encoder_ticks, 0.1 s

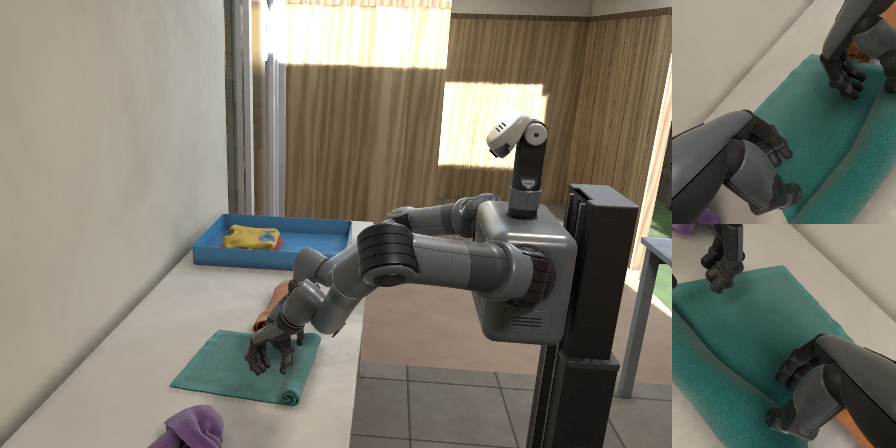R joints 54 53 -67 104 54 -64 55, 582 -103 833, -25 2 -97, 94 22 -24, 32, tips 17 22 124, 26 71 125, 6 72 125, -15 72 121. L joints 101 53 -123 111 46 -32 90, 588 69 865, -6 1 -100, -95 32 6, 31, tips 17 -23 124, 26 -71 125, 6 -71 125, -15 -71 121. Torso joints 627. Base. Camera 332 1263 1605, 9 -95 -30, -99 -11 3
2661,2647,1281,3235,2662,1321,2672,32,17,22,124,26,71,125,6,72,125,-15,72,121,3195,2652,646,3306,2569,1679,3075,31,17,-23,124,26,-71,125,6,-71,125,-15,-71,121,627,0,0,2048

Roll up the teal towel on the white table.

2662,2647,1281,3236,2662,1321,2672,32,17,22,123,25,71,125,6,72,125,-14,72,121,3168,2686,669,3343,2459,1639,3132,33,17,-22,124,26,-72,125,6,-71,125,-14,-71,121,627,0,0,2048
